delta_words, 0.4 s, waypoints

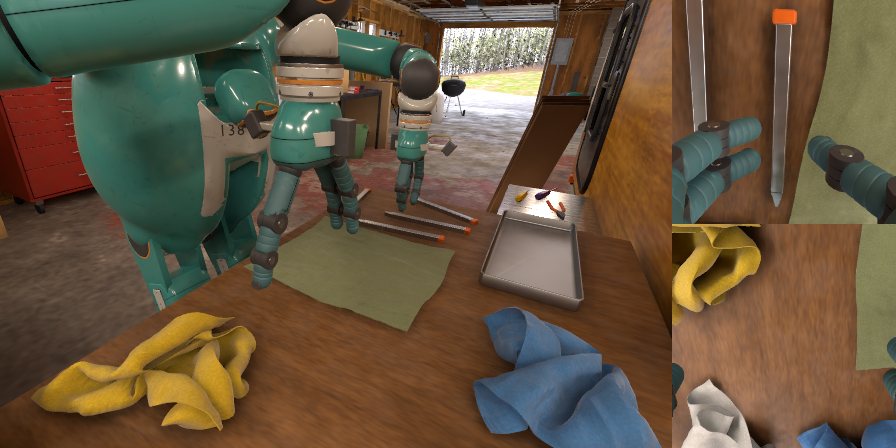R -22 178 346, 0 100 0, 53 0 85, 126, tips 0 -75 146, 12 74 147, -12 74 147. L 154 259 706, 0 100 -1, -43 -1 -90, 30, tips 0 24 145, 12 -23 146, -12 -23 146. Base. Camera 1138, 1 41 91, 100 -3 0

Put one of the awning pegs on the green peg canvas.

L left 6 down 10 away 5 ccw 1 open 1t500500500i500500500m500500500
